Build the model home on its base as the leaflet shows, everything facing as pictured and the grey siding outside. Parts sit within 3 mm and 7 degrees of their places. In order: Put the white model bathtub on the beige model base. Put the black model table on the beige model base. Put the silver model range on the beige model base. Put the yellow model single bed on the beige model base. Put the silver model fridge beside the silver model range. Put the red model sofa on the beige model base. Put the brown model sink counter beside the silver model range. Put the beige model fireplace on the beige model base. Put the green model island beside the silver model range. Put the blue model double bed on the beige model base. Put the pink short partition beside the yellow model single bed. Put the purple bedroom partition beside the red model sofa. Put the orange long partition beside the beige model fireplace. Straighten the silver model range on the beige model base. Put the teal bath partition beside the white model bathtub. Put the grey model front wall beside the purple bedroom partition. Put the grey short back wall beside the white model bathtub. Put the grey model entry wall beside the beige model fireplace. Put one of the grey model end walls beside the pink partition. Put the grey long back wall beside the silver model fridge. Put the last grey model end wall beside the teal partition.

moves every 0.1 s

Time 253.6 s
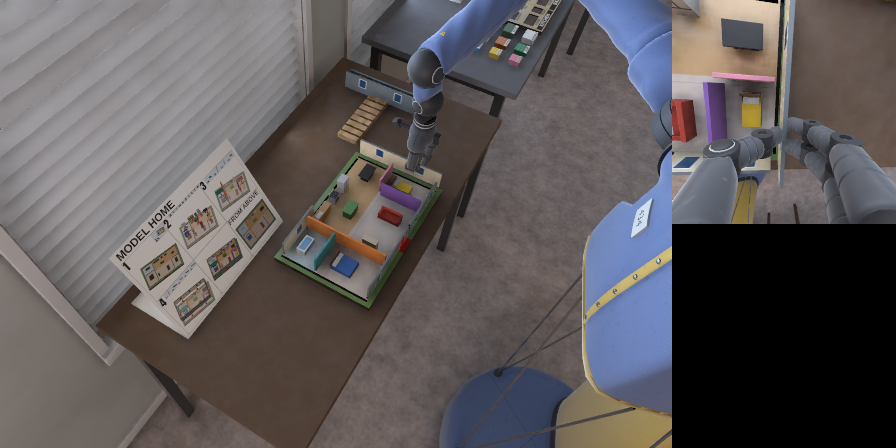C556 R557801506504599510549490586000t500488676i515510678m485511677e629664556

R500504499
R501500499
hold
hold
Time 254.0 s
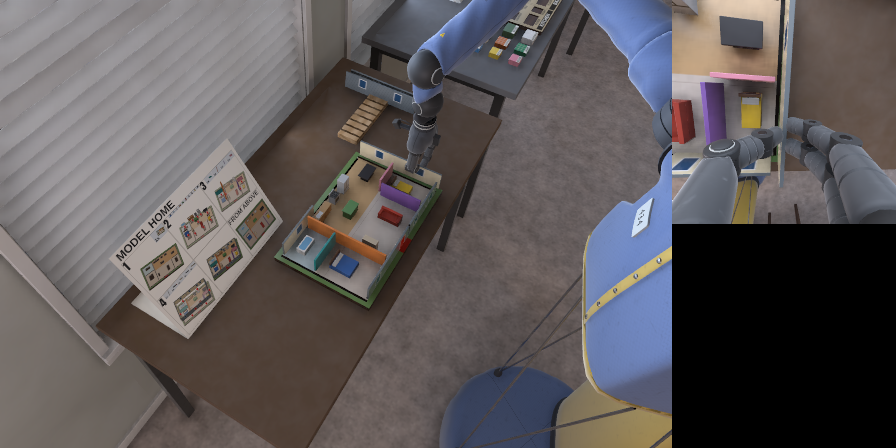C556 R557802506503600509550491586000t500488676i515510678m485511677e630665556

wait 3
R500499499
hold
hold
R500498499
hold
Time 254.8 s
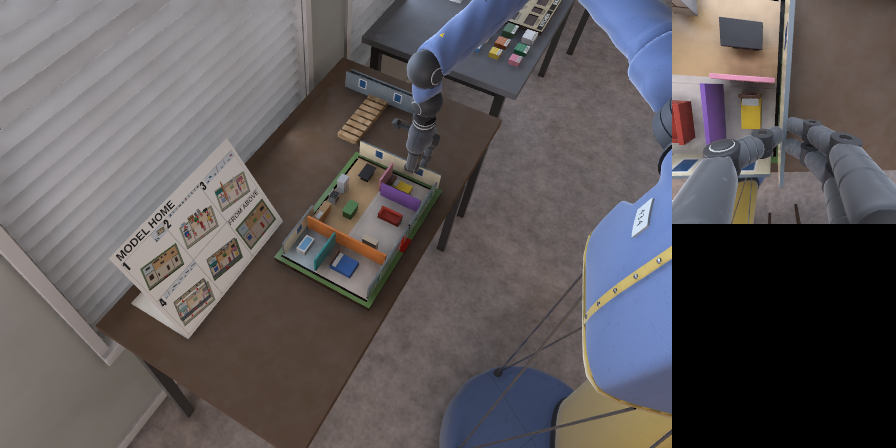C556 R557802507503600509550491586000t500488676i515510678m485511677e630665556

hold
R500499498501500501500
R498499496502500502500
R497499495502501502500
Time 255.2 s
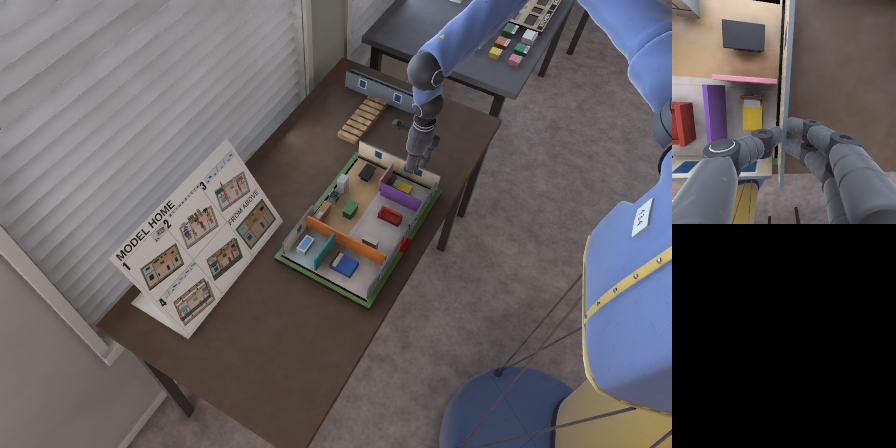C556 R556802506502599510550490586000t500488676i515510678m485511677e629665556

R497499496501501502500
R498501497501500501500
R500502498
R501503498501500501500
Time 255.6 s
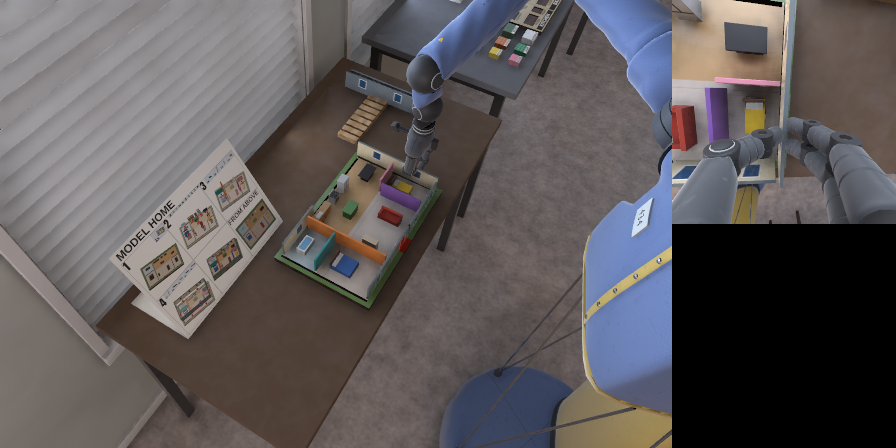C556 R555803505501599511551490586000t500488676i515510678m485511677e627665555

R501503498e507511502
R502502498e508512501
R503501498500500501500e507509502
R502499498e507507502
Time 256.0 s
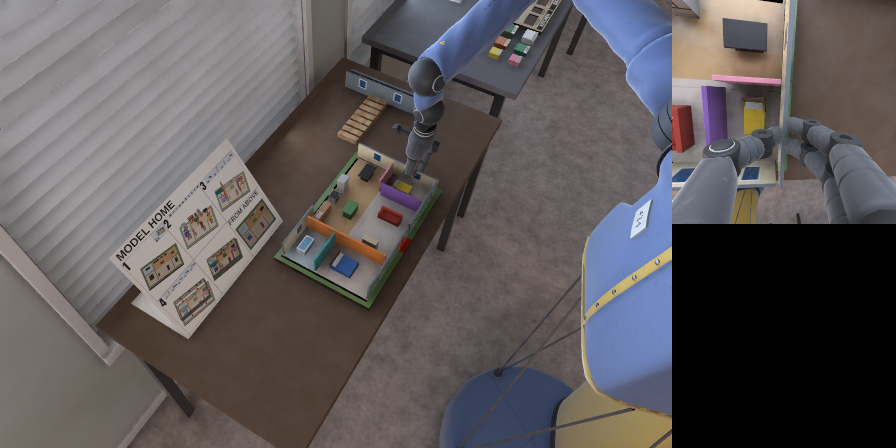C556 R556805505500599512551490586000t500488676i515510678m485511677e629669556

R502498498500500500500
R502500498500500499500
R500500499499500498500
R499500500499500498500
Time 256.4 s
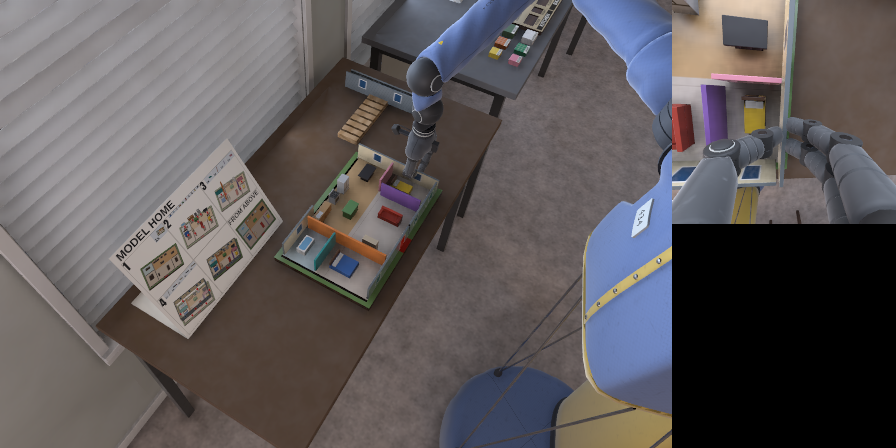C556 R555805505502599511550490586000t500488676i515510678m485511677e629670556

R500501500499500498500
R500501500
R500501499
R500500499
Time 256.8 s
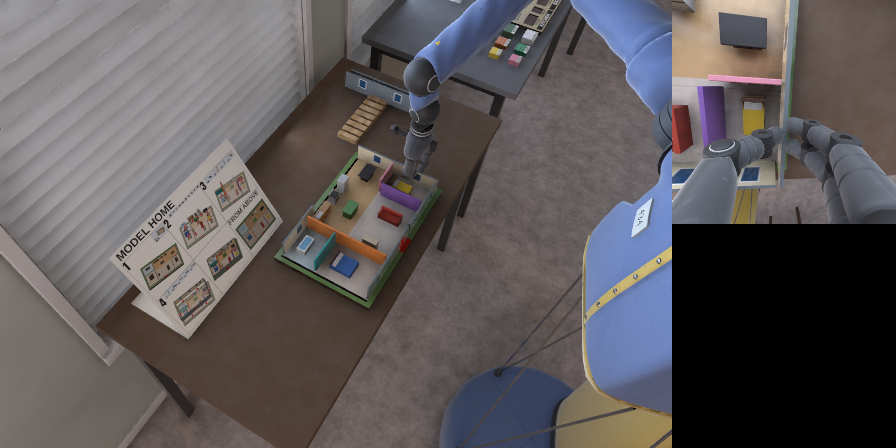C556 R555806505503599510550490586000t500488676i515511678m485511677e627670555

hold
hold
R500498499
hold
R501499499
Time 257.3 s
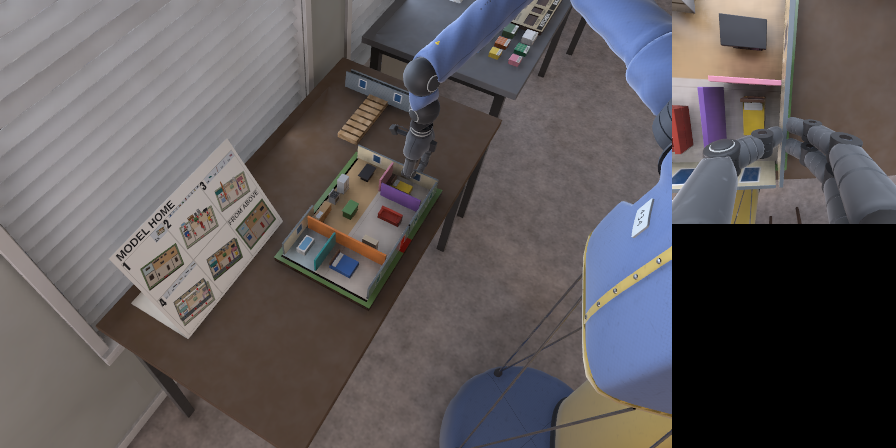C556 R555806505503599510550490586000t500488676i515511678m485511677e627670555

hold
hold
R501498499
hold
hold
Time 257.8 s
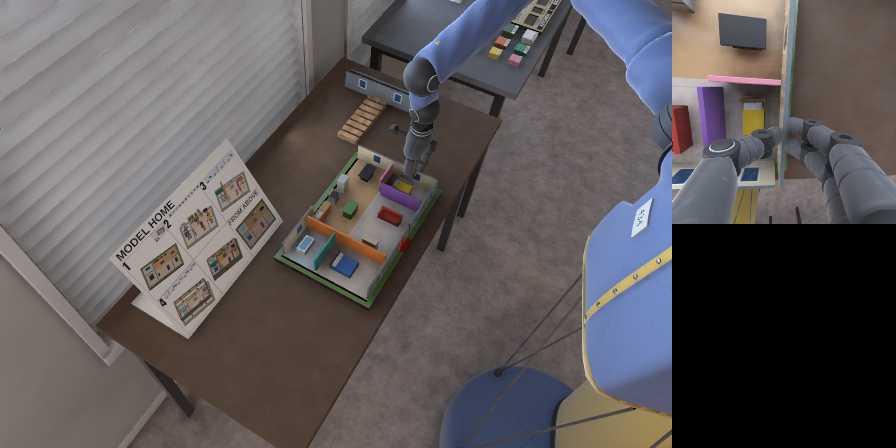C556 R555806505503599510550490586001t500488676i515511678m485511678e628670555

hold
Rt500516493i500487495m500488495
Rt500503499i500498499m500498499
Rt500499500i500501500m500501500
Rt500498500i500502500m500502500
Rt500497500i500503500m500503500
Rt500497500i500503500m500503500
hold
